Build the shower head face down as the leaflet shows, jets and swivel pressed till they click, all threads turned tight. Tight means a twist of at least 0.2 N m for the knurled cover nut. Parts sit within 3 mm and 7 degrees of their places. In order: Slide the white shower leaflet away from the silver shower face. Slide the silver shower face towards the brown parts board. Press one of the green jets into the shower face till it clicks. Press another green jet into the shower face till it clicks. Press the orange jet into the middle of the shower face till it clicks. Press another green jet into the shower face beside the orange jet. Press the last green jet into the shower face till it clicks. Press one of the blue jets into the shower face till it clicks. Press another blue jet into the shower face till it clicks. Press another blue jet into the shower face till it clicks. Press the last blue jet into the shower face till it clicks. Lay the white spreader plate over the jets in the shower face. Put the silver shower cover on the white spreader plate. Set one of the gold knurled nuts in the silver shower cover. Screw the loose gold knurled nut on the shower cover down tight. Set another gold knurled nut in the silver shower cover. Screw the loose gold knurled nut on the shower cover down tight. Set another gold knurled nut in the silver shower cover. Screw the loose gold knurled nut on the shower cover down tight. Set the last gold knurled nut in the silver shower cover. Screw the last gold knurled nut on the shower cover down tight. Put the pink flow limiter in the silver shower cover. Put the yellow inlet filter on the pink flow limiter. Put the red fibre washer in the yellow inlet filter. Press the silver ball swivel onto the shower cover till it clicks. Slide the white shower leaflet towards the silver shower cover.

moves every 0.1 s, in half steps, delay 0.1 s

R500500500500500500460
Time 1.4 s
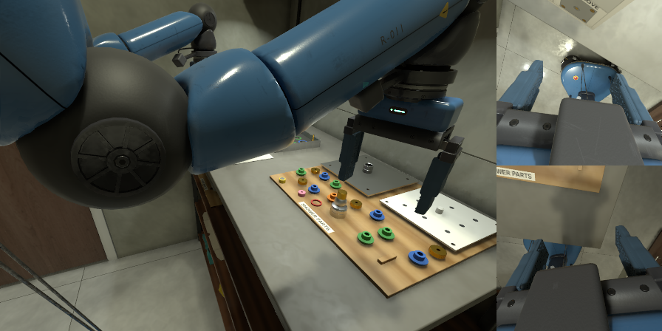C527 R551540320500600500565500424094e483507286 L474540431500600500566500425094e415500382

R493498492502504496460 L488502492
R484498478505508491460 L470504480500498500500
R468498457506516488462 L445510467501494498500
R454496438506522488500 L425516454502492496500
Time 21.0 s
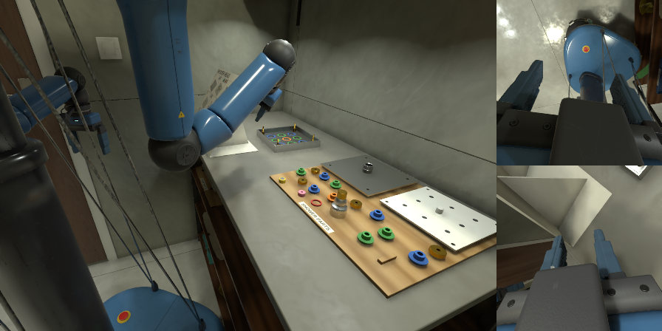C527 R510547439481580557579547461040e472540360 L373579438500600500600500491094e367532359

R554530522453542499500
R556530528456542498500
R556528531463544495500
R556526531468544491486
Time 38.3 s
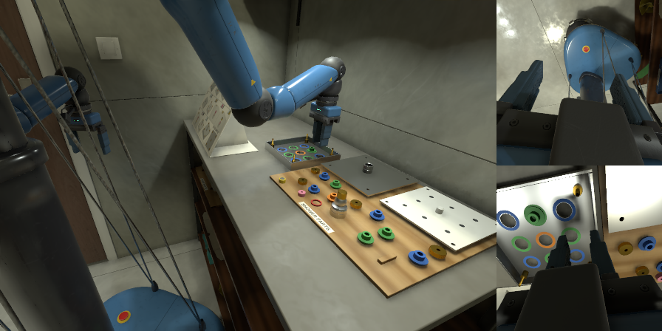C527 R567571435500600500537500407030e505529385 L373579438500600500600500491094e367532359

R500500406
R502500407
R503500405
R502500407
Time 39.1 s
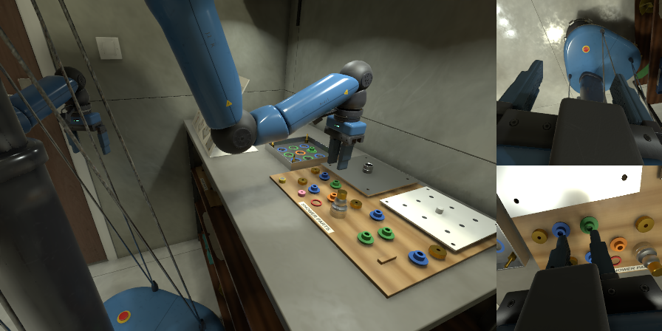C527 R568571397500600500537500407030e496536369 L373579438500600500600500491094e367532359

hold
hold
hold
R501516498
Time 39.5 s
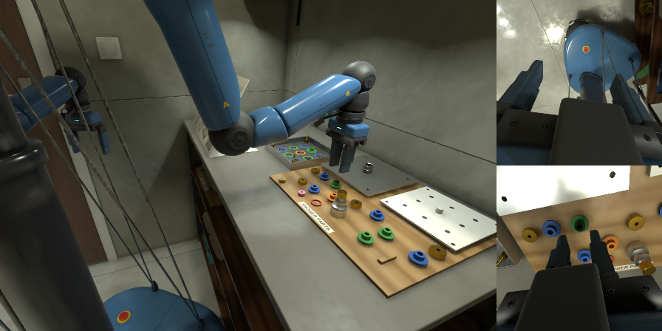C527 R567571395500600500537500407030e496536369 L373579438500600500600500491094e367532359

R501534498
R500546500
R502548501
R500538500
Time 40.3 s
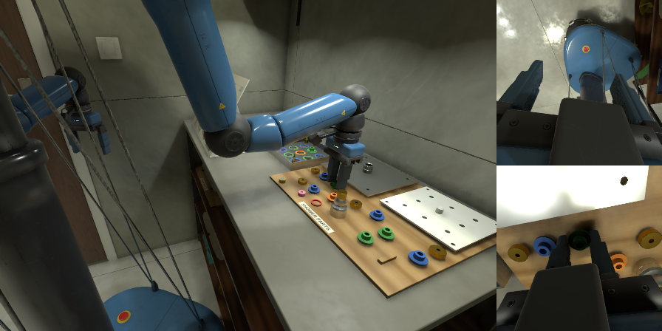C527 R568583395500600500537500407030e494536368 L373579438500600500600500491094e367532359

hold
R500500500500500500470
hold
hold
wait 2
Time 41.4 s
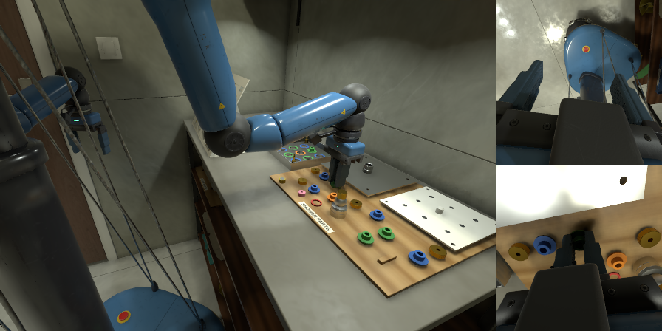C527 R568581395500600500537500407017e494536368 L373579438500600500600500491094e367532359

R500462504
R492458531
R485460561
R477474585
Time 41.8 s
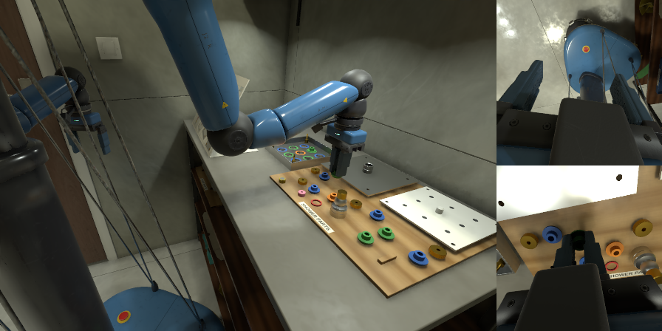C527 R567574398500600500537500407017e496536369 L373579438500600500600500491094e367532359

R475490600
R474500604
R474500604
R474500604
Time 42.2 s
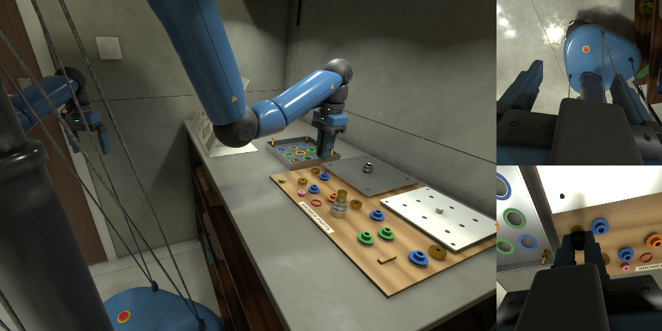C527 R562571419500600499537499407017e498534377 L373579438500600500600500491094e367532359

R474498604
R474498604
R473498603
R473498603
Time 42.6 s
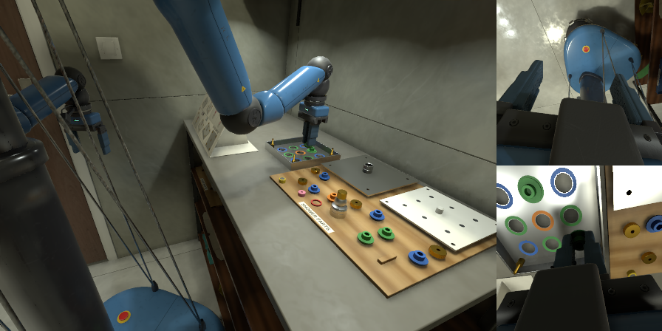C527 R556571442500600499537499407017e501530388 L373579438500600500600500491094e367532359

R476498598
R482498578
R489498552
R494500525
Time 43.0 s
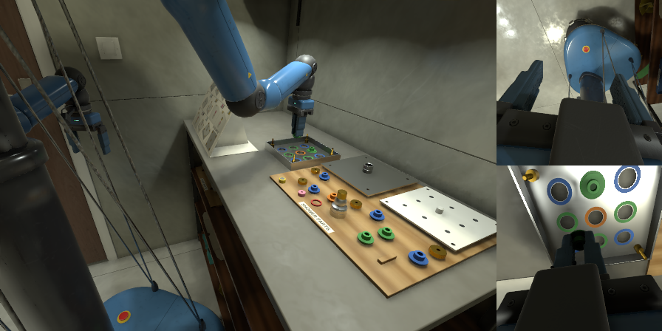C527 R551570463500600499537499407017e503523401 L373579438500600500600500491094e367532359

R498498506
hold
hold
R500514500
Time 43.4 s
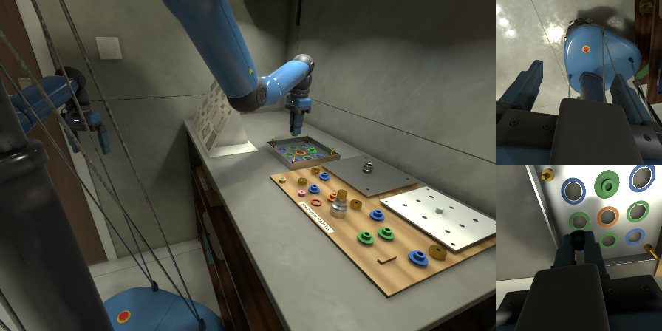C527 R550570467500600500537500407017e503522403 L373579438500600500600500491094e367532359

R500530500
R499544497
R501550498
R501540498501498498500
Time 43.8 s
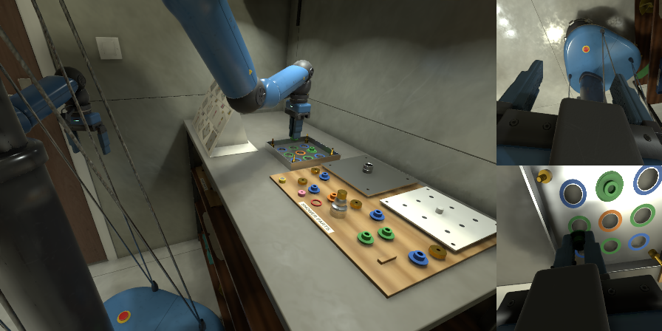C527 R550576467500600499537500407017e503522403 L373579438500600500600500491094e367532359

R500526500
R500518500
R500516500
R500528500
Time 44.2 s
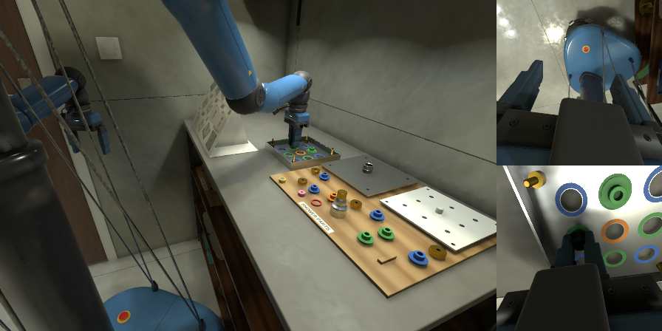C527 R550583466500600500538500407017e503523402 L373579438500600500600500491094e367532359

R500538500
R499540497
R499540497
hold
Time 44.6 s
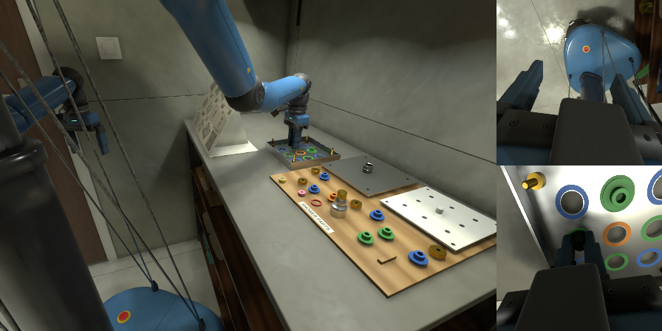C527 R550585467501600501538500407017e503522403 L372579437500600500600500491094e367532359

hold
hold
hold
R499520497
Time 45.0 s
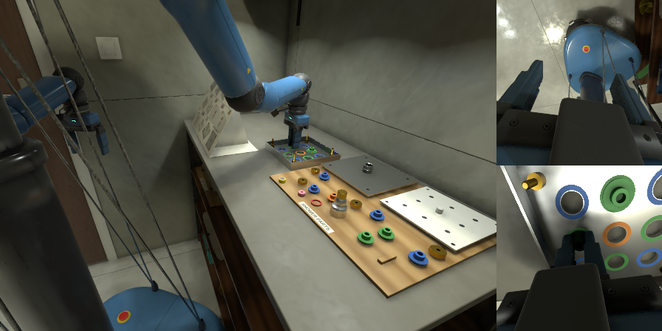C527 R550585467501600501538500407017e503522403 L372579437500600500600500491094e367532359

R499506497498500503510
R498502499
hold
hold
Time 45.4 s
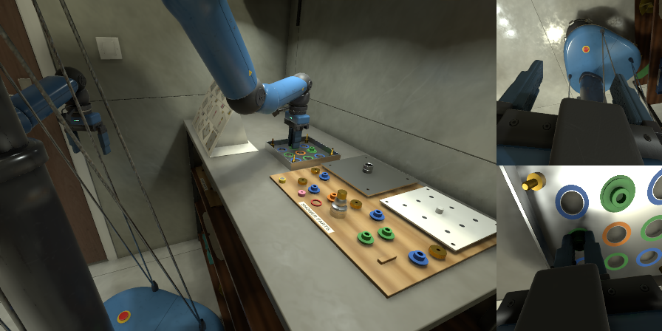C527 R550585467500600500538500407021e503523402 L373579438500600500600500491094e367532359

R499498497
R499486497
R500468500
R502456501
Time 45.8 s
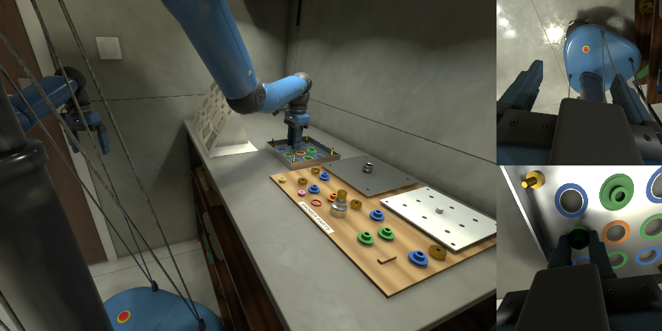C527 R550584466500600500538500407027e503523402 L373579438500600500600500491094e367532359

R500450496500502500503
R502454471500504500500
R506464442500506500500
R511480419500508500500
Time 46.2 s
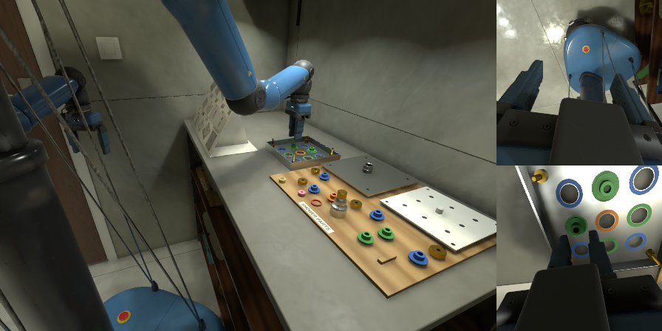C527 R550573462500600500536500407029e502525398 L373579438500600500600500491094e367532359

R512494406500510500500
R512500401500512500500
R511500403497512501500
R511502403497512501500
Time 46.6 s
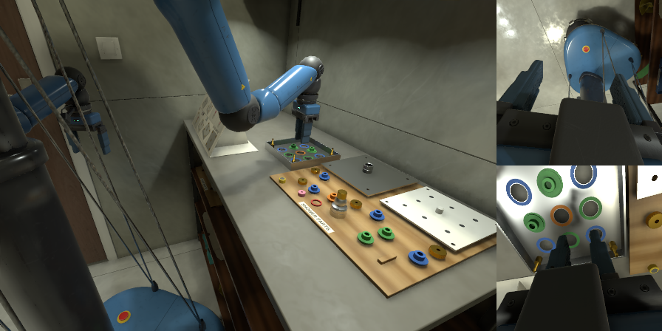C527 R553571442500600501528501404030e498532385 L373579438500600500600500491094e367532359

R511502403500512500500
R512500401500510500500
R512500401498510499500
R513500404499512497500
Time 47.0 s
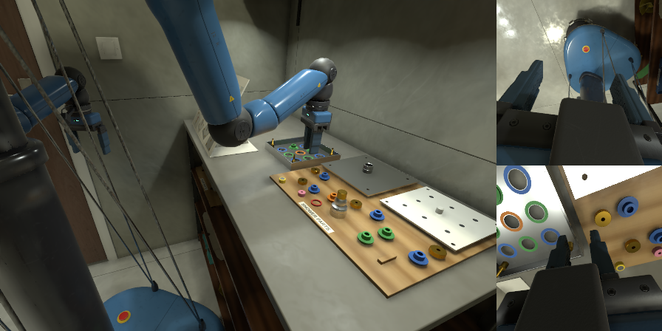C527 R556571420500600501520501402030e493536374 L373579438500600500600500491094e367532359

R513500404500512496500
R511500403499510497500
R513500404499510497500
R513500404499512497500
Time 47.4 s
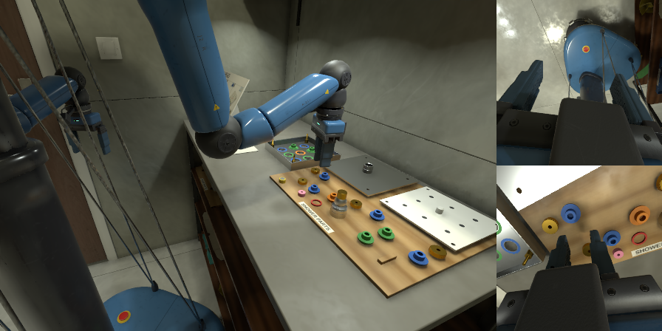C527 R559571398502600501511501401030e488538366 L373579438500600500600500491094e367532359

R512500410498510499500
R509500430499508502500
R505500454499506502500
R502500478
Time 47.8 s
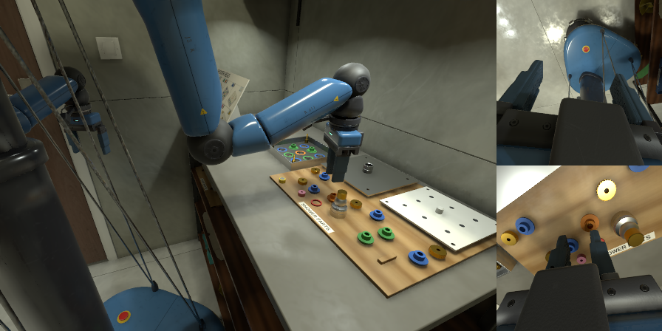C527 R561571381503600501504501400030e486539363 L373579438500600500600500491094e367532359

R502500494498500499500
hold
hold
R499516502499500502500
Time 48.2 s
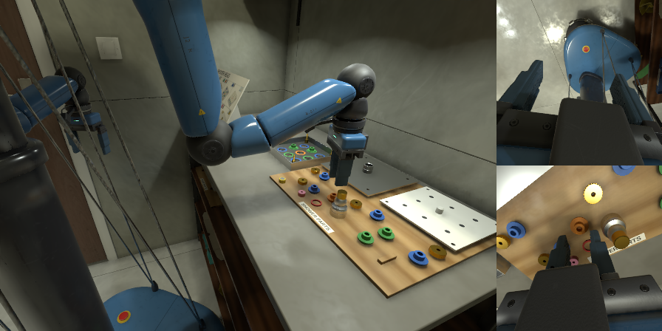C527 R561571379503600501504501400030e486539363 L373579438500600500600500491094e367532359

R499534502
R500544500501500503500
R498548499500500504500
R497538501
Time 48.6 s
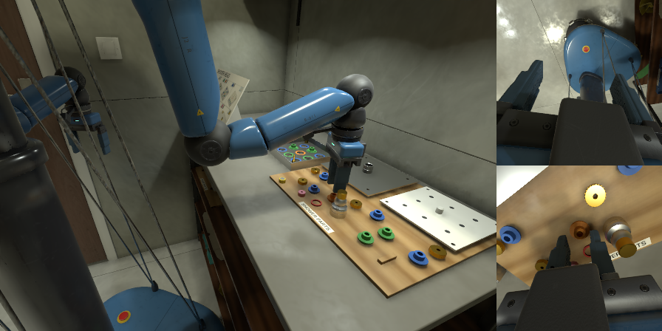C527 R561577379501600500504500400030e485539362 L373579438500600500600500491094e367532359

R499524502
R500510500
hold
hold
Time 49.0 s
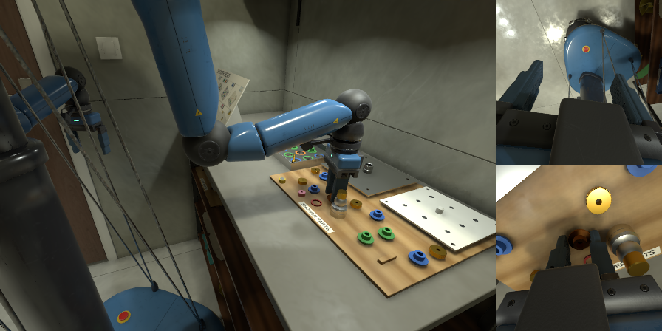C527 R561583379500600500504500400030e484539362 L373579438500600500600500491094e367532359

R500500500500500500470
hold
hold
hold
hold
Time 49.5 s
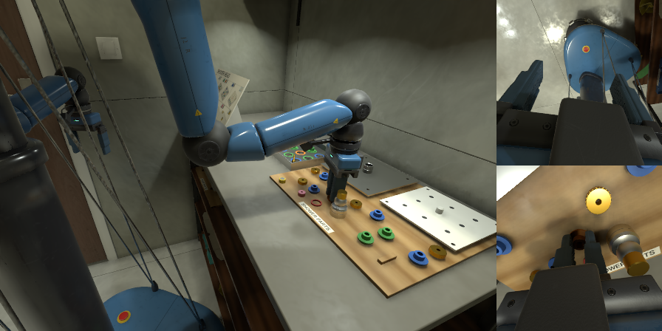C527 R561583379500600500504500400017e484539362 L373579438500600500600500491094e367532359

hold
R500492500
R500482500
R500472500
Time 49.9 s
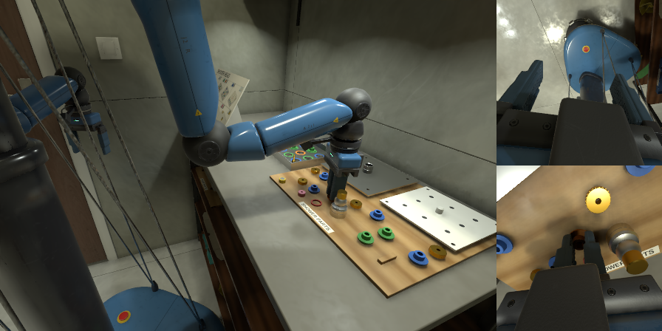C527 R561582379500600500504500400017e484539362 L373579438500600500600500491094e367532359

R500464500
R500458514501498498500
R499458539502496494500
R496468566502492494500
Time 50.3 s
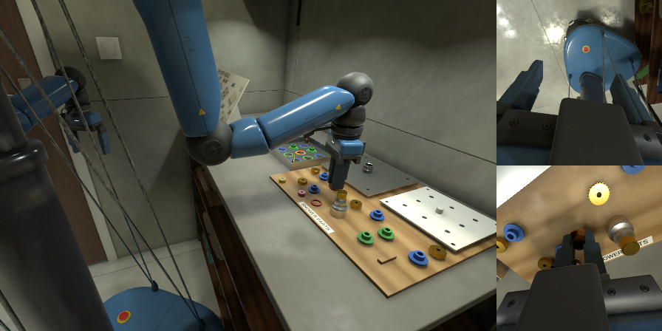C527 R561573383503600501505500400017e486539363 L373579438500600500600500491094e367532359

R493484586501488498500
R491496596501488503500
R492500599501488503500
R491500596501486503500
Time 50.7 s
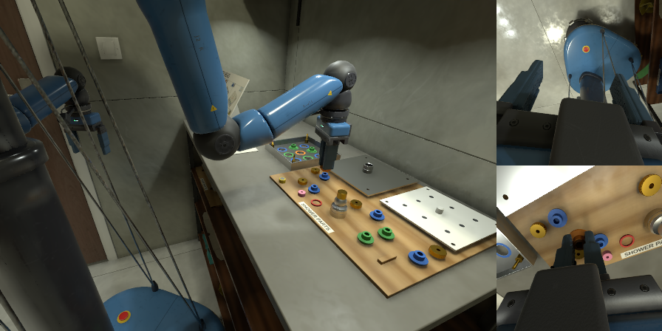C527 R559571401502600500513500401017e489538367 L373579438500600500600500491094e367532359

R491498596500486504500
R491498596500488504500
R491498596499488502500
R491498596500486500500
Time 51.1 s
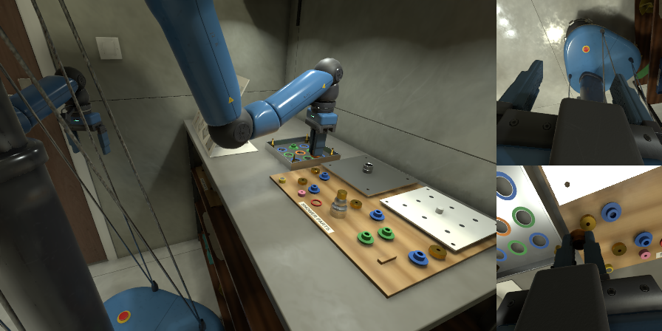C527 R557571425500600499524499403017e496534379 L373579438500600500600500491094e367532359

R493498597503486499500
R493498595503488499500
R494498593500488500500
R495498579500490500500
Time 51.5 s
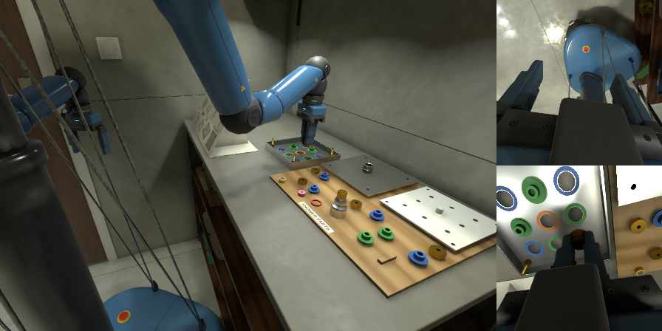C527 R555571444500600499532499405017e500530387 L373579438500600500600500491094e367532359

R494498558502492501500
R496500533
hold
R500498500
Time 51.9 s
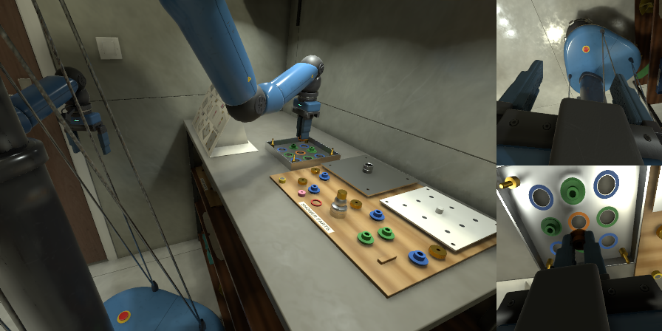C527 R555571455500600500537500407017e503526396 L373579438500600500600500491094e367532359

hold
hold
R500514500
R500530500
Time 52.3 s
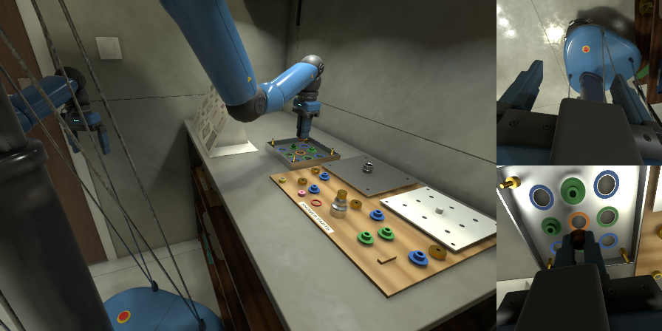C527 R555571455500600500537500407017e503526396 L373579438500600500600500491094e367532359

R500542500
R501548498
R501540498
R500526500501500498500
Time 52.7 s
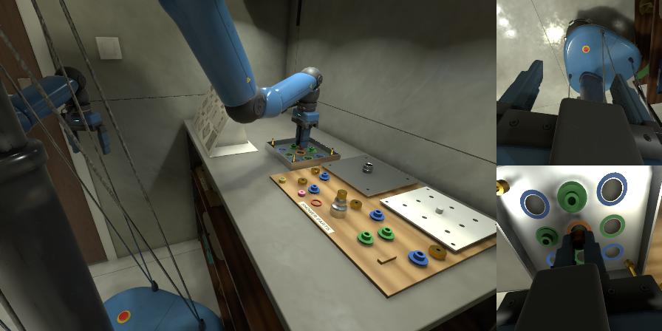C527 R555581455499600500537500407017e502527395 L373579438500600500600500491094e367532359

R500518500
R500518500
R500530500
R500546500
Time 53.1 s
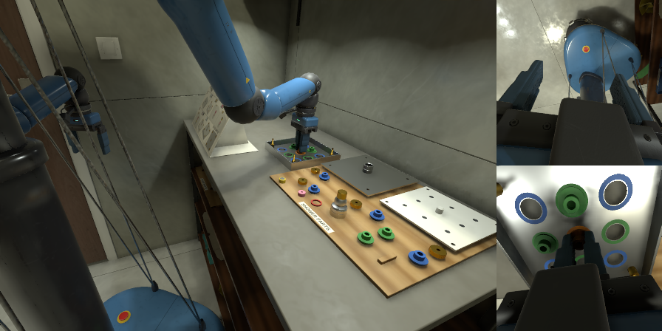C527 R554585455501600500537500407017e502527395 L372579437500600500600500491094e367532359

R501538498
R501538498
hold
hold
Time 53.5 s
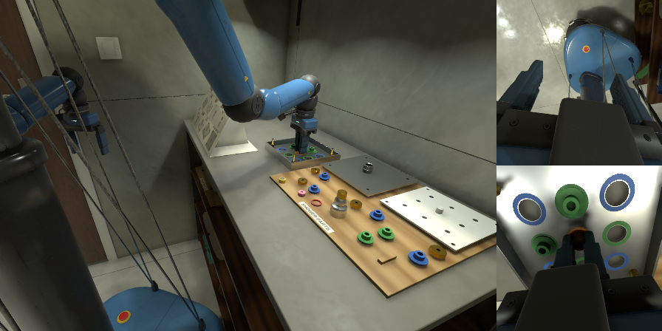C527 R555585455501600501537500407017e502526395 L372580437500600500600500491094e367532359

hold
R501520498
R501504498499500502510
R500500500
hold
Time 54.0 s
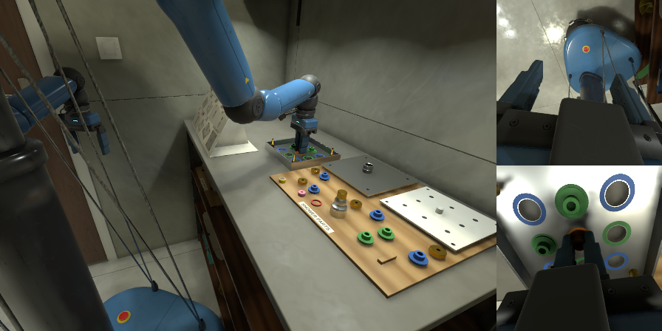C527 R555585455500600500537500407017e502527395 L373580438500600500600500491094e367532359

hold
hold
hold
R502498501
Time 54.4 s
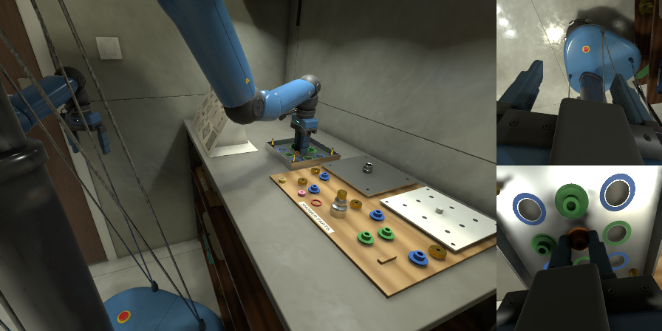C527 R554585455500600500537500407027e502527395 L373579438500600500600500491094e367532359

R502484501
R500468500
R498456499
R500450493500500500503
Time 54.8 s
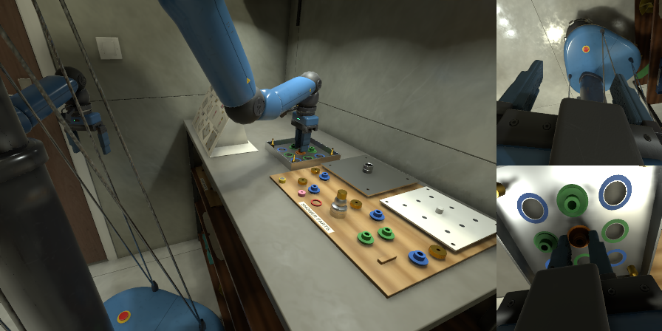C527 R555580455500600500537500407027e502527395 L373579438500600500600500491094e367532359

R507454467
R514464436
R520480411
R523494396
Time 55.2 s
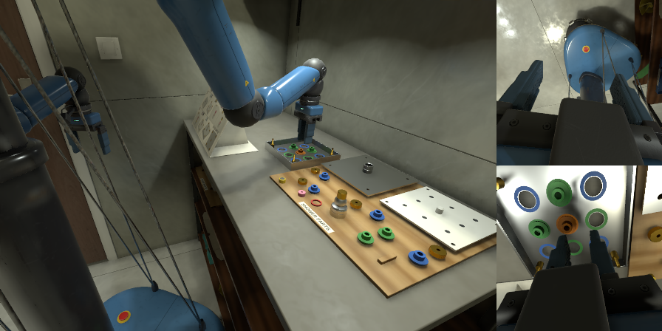C527 R556572448500600500537500407030e502528391 L373579438500600500600500491094e367532359

R523500392
R522500393
R522502393
R524502394
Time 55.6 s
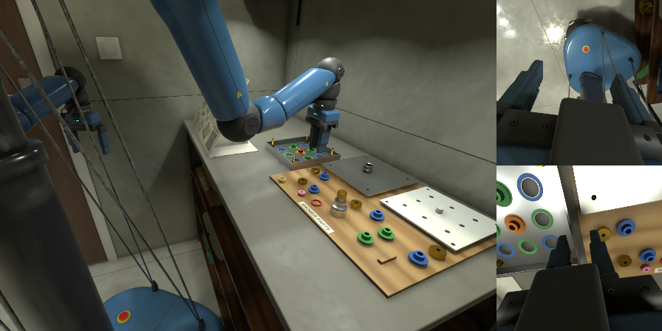C527 R561571424500600501537501407030e499533379 L373579438500600500600500491094e367532359

R524500394
R524500394
R522500393
R522500393
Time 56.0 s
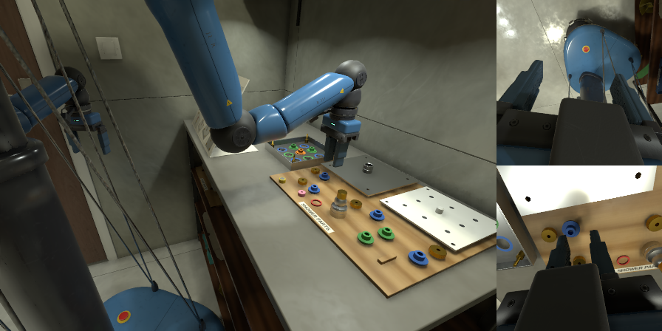C527 R567571398500600501537501407030e496536369 L373579438500600500600500491094e367532359

R525500393
R524500394
R524500394
R524500394
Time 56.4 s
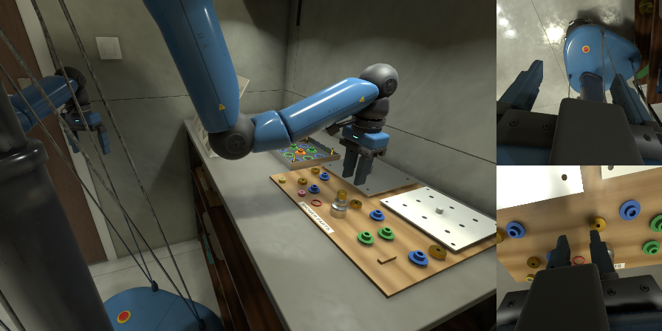C527 R572571377500600501537501407030e497536364 L373579438500600500600500491094e367532359

R524500394
R523498399
R518498419
R512500446
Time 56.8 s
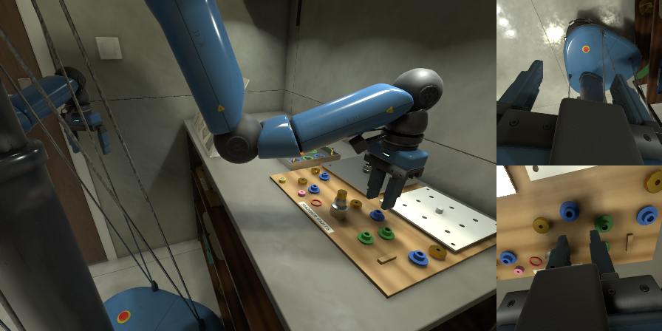C527 R577571351500600501537501407030e502534357 L373579438500600500600500491094e367532359

R507500474
hold
hold
hold
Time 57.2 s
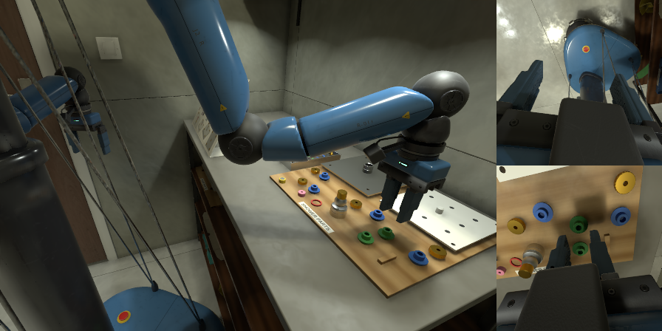C527 R579571346500600500537500407030e502534356 L373579438500600500600500491094e367532359

hold
hold
R500516500
R499534502
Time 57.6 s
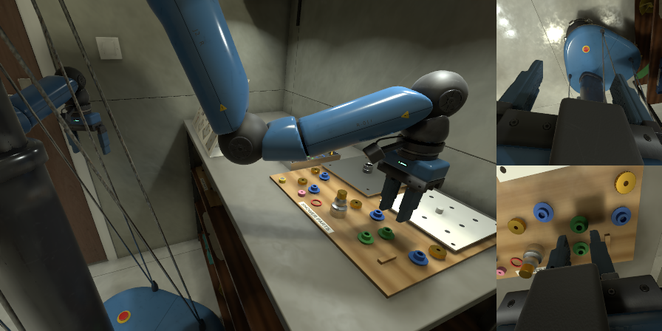C527 R579572346500600500537500407030e502534356 L373579438500600500600500491094e367532359

R497544501
R498546499
R500538500
R500524500
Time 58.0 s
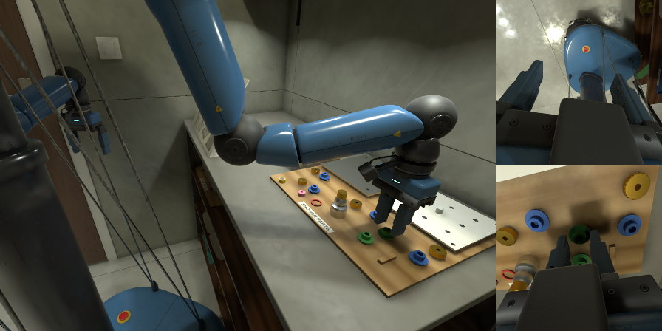C527 R578582346500600500537500407030e500535356 L373579438500600500600500491094e367532359

R500512500
hold
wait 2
R500498500500500500471
hold
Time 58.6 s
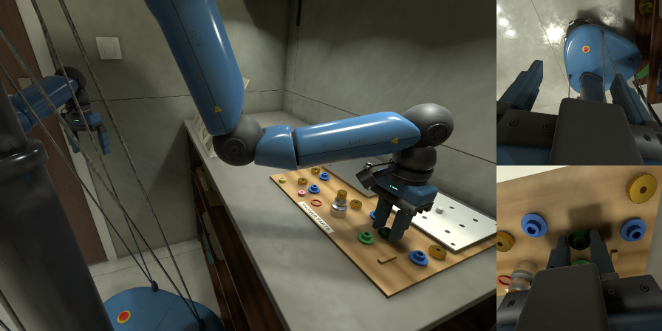C527 R578583346500600500537500407030e500535356 L373579438500600500600500491094e367532359

R500500500
hold
hold
hold
hold
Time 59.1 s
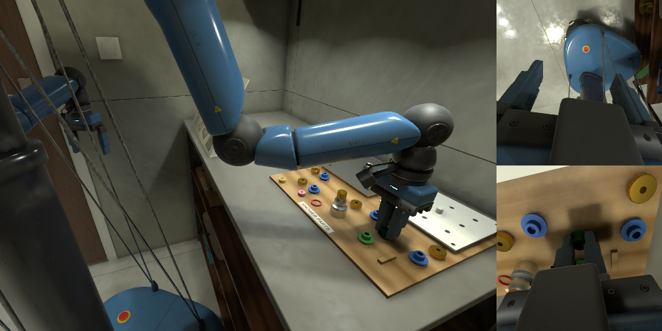C527 R578583346500600500537500407017e500535356 L373579438500600500600500491094e367532359

hold
R500492500
R500482500
R500472500
R500464500
